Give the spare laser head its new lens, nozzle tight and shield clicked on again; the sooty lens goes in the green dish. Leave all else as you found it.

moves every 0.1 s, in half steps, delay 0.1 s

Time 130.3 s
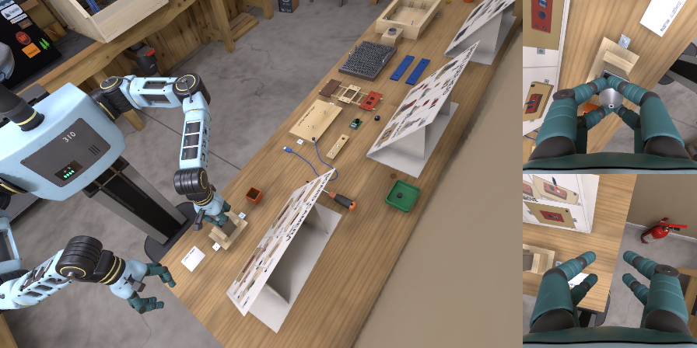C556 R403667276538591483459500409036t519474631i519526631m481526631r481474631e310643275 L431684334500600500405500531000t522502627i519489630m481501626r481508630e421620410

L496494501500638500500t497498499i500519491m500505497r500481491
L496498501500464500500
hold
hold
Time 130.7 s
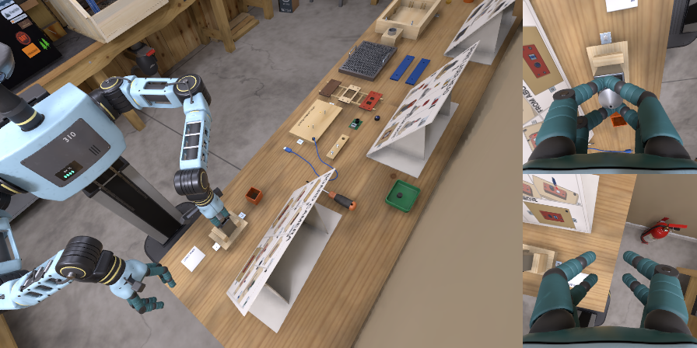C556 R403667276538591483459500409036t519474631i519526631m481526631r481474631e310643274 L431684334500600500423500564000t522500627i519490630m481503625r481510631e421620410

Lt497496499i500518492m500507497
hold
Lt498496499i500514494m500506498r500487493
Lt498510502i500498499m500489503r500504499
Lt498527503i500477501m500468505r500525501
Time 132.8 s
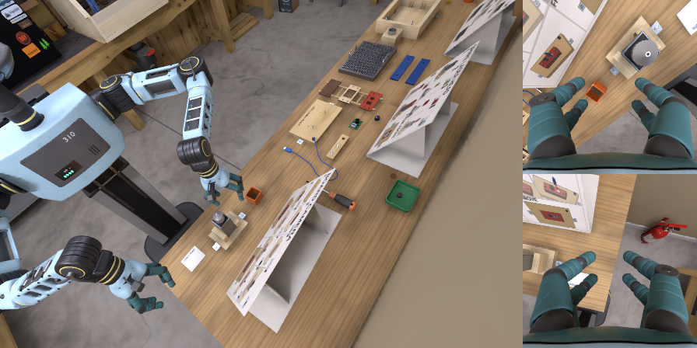C556 R403667276538591483459500409036t519474631i519526631m481526631r481474631e310643274 L441677350515598491402513484066t519541631i519459631m481459631r481541631e422618431

L542582577461398491500
L529588557460408492500
L516582536464424494500
L505564519473446496500
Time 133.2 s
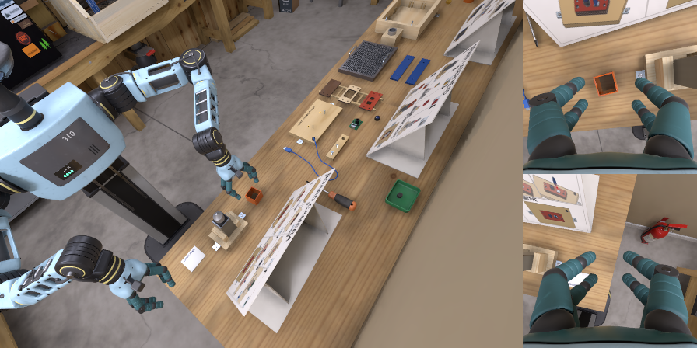C556 R403667276538591483459500409036t519474631i519526631m481526631r481474631e310643275 L450689364529594483430509429066t519541631i519459631m481459631r481541631e418622447

L499536506483470498500
hold
hold
hold
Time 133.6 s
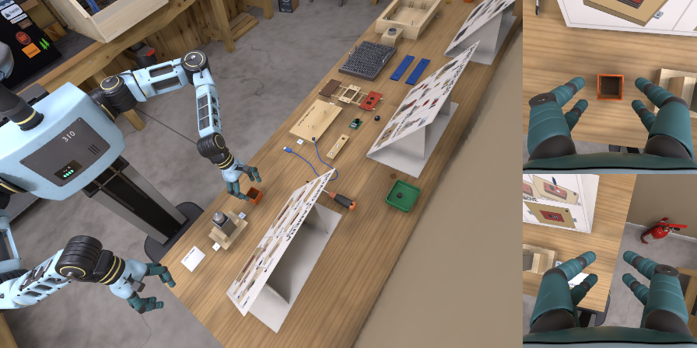C556 R403667276538591483459500409036t519474631i519526631m481526631r481474631e310643275 L451697366535591479449500414066t519541631i519459631m481459631r481541631e417625450

hold
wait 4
L503512495502502499500
L509524492
L508538494
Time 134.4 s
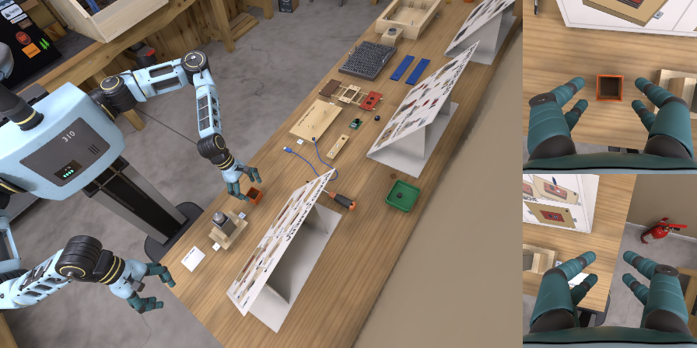C556 R403667276538591483459500409036t519474631i519526631m481526631r481474631e310643275 L452698366535591479449500414066t519541631i519459631m481459631r481541631e417626450

L503544497500502500500
L499546498
L497538500
L496526501
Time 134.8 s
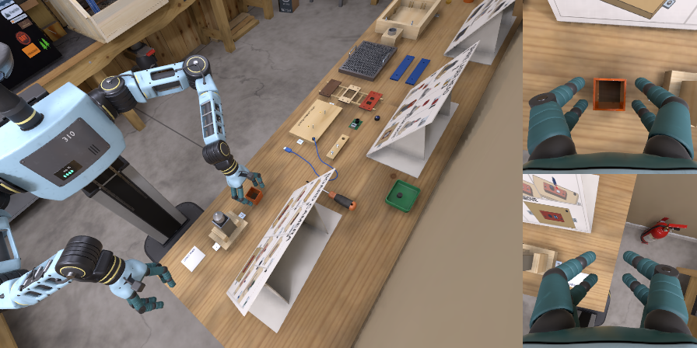C556 R403667276538591483459500409036t519474631i519526631m481526631r481474631e310643275 L453706365535591479448500415066t519541631i519459631m481459631r481541631e418628447

hold
hold
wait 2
Lt500494500i500506500m500505500r500495500
hold
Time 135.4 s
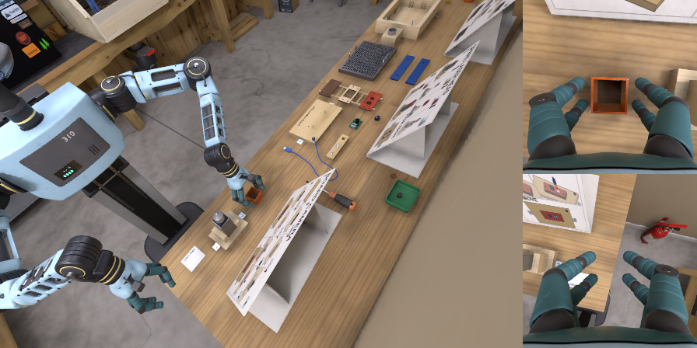C556 R403667276538591483459500409036t519474631i519526631m481526631r481474631e310643275 L453708365535591479448500415066t519541631i519459631m481459631r481541631e418629446

Lt500495500m500505500r500495500
Lt500495500i500505500m500505500r500495500
Lt500495500i500505500m500505500r500495500
Lt500495500i500505500m500505500r500495500
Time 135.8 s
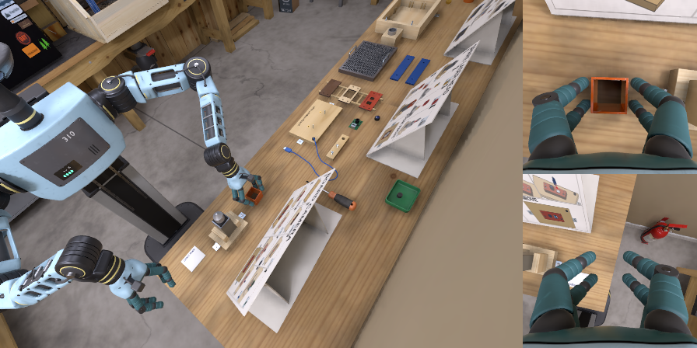C556 R403667276538591483459500409036t519474631i519526631m481526631r481474631e310643275 L453708365535591479448500415053t519534631i519465631m481464631r481536631e418629446

Lt500495500i500505500m500505500r500495500
Lt500496500i500505500m500505500r500495500
Lt500500501i500505500m500505500r500495500
Lt500501500i500499500m500500499r500495500
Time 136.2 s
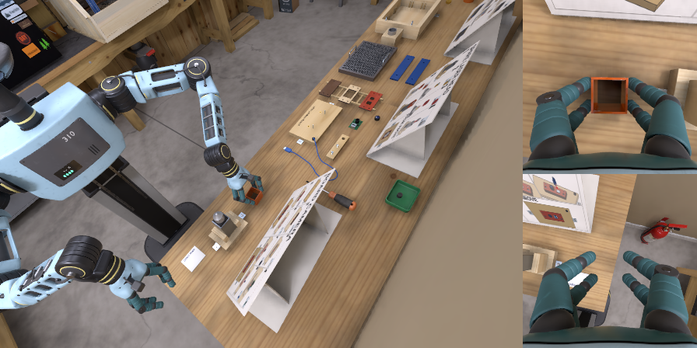C556 R403667276538591483459500409036t519474631i519526631m481526631r481474631e310643275 L453708365535591479448500415043t519529631i519470631m481469631r481530631e418629446

L497484500t500497499i500504499m500504499
L497458500t500491498i500511498m500512498r500489498
L496424495500502500500t500487497i500520495m500520495r500481495
L491394489500504500500t500487497i500521494m500521494r500480494e500462510
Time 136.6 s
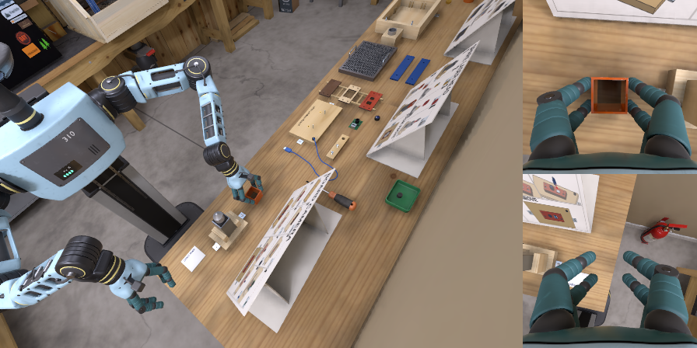C556 R403667276538591483459500409036t519474631i519526631m481526631r481474631e310643275 L453707365535591479448500415043t519529631i519470631m481470631r481529631e418629447

L483380480500506500500r500480494e501464504
L475374469500506500500e506462492
L466380455500506500500i500520495
L455388442502506499500
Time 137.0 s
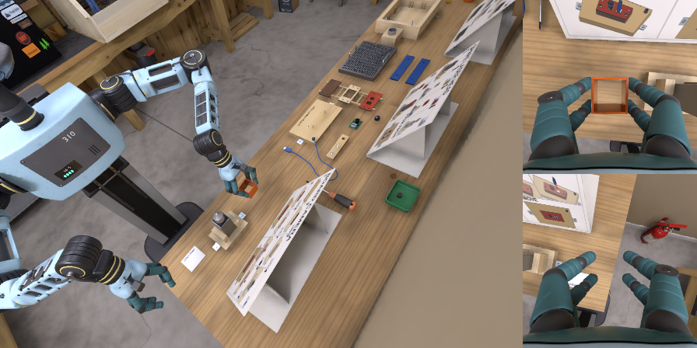C556 R403667276538591483459500409036t519474631i519526631m481526631r481474631e310643275 L451688362535591477446500416040t519528631i519471631m481471631r481528631e418623449

L445402426503506500500
L436420416501506502500
L431442407500506500500
L427468402500506500500
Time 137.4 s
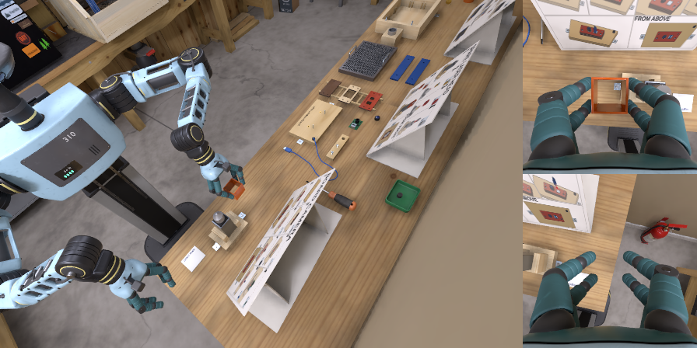C556 R403667276538591483459500409036t519474631i519526631m481526631r481474631e310643275 L443671351534591477443500418040t519528631i519472631m481471631r481528631e420618440

L433492413
L448514434500504500500
L467520460
L483514483
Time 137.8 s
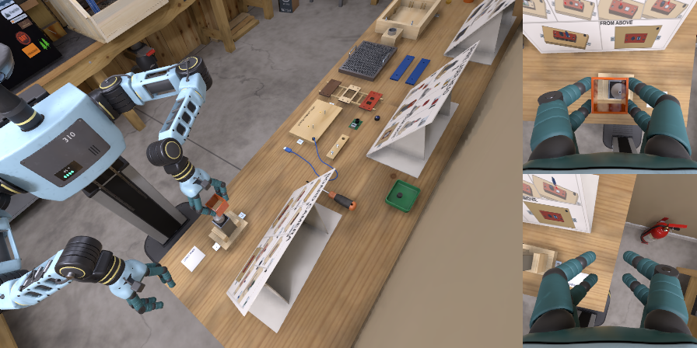C556 R403667276538591483459500409036t519474631i519526631m481526631r481474631e310643274 L432668336533591477441501420040t519528631i519472631m481471631r481528631e422616425

hold
hold
L497500500
hold
